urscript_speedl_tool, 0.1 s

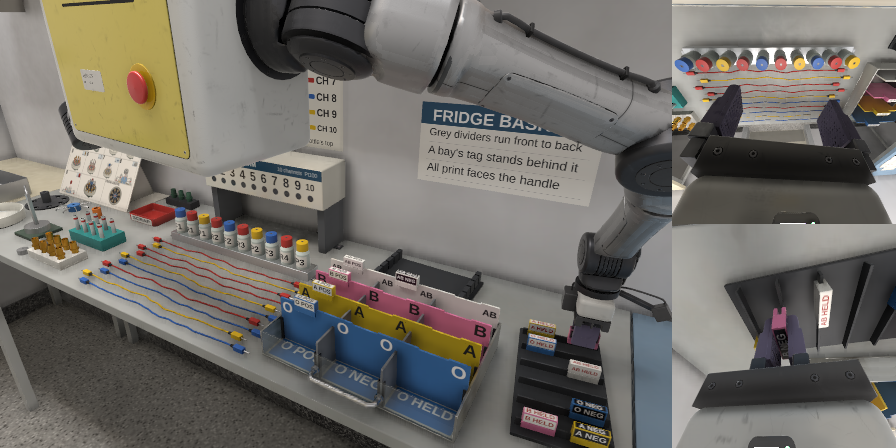R 456 541 667, 0 100 0, -41 0 -91, 12. L -258 299 1139, 8 100 1, 75 -5 -65, 94. Base. Camera 609, -1 41 91, 100 1 0

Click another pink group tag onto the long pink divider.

speedl(in_tool([-0.165, 0.030, -0.149, 0.02, 0.02, 0.07]), a=5) # right
rq_move(254) # right
speedl(in_tool([0.000, 0.000, 0.000, 0.00, 0.00, 0.00]), a=5) # left
rq_move(0) # left
set_base([0.000, 0.000, 0.00])
